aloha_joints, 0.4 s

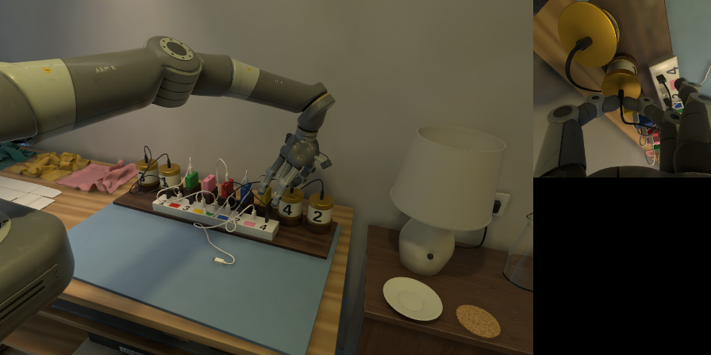R joints 0 84 -57 44 -80 -89 13, 796 -195 154, 11 18 -98, -87 49 -1, 3, tips 0 -16 159, 30 94 176, 0 11 161, -30 95 176. Torso joints 976. Base. Camera -74 -423 627, 84 30 -45, 35 -93 4
[0.008, 1.461, -0.999, 0.773, -1.398, -1.553, 0.230, 0.02, 0.000, -0.016, 0.159, 0.030, 0.094, 0.176, 0.000, 0.011, 0.161, -0.030, 0.095, 0.176, 0.976, 0.000, 0.000, 0.000]

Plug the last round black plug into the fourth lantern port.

[0.023, 1.494, -1.000, 0.719, -1.411, -1.556, 0.267, 0.00, 0.000, 0.008, 0.141, 0.030, 0.095, 0.176, 0.000, -0.025, 0.132, -0.030, 0.095, 0.175, 0.975, 0.000, 0.000, 0.000]
